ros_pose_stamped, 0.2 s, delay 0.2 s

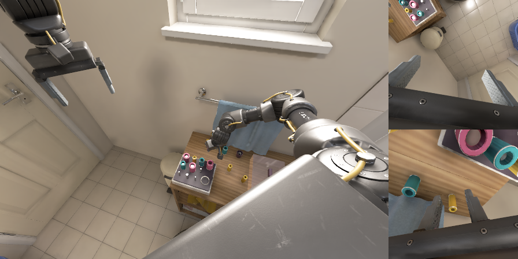R 491 -363 127, 27 -5 -96, 16 99 0, 41. L 557 65 625, 0 0 -100, 0 100 0, 110. Base. Camera 119 -37 865, 58 -31 -76, -47 -88 0
right_pose: {position: {x: 0.4912, y: -0.3634, z: 0.1273}, orientation: {x: 0.079, y: 0.987, z: -0.012, w: 0.139}}
right_gripper: {position: 0.0409}
left_pose: {position: {x: 0.5566, y: 0.0648, z: 0.6254}, orientation: {x: 0.000, y: -1.000, z: 0.000, w: 0.000}}
left_gripper: {position: 0.1100}
base: {forward: 0.0000, left: 0.0000, turn_left: 0.000}

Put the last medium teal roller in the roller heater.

right_pose: {position: {x: 0.4875, y: -0.4599, z: 0.1059}, orientation: {x: 0.133, y: 0.977, z: -0.021, w: 0.167}}
left_pose: {position: {x: 0.5564, y: 0.0644, z: 0.6254}, orientation: {x: 0.000, y: -1.000, z: 0.000, w: 0.000}}
base: {forward: -0.0001, left: 0.0000, turn_left: 0.000}
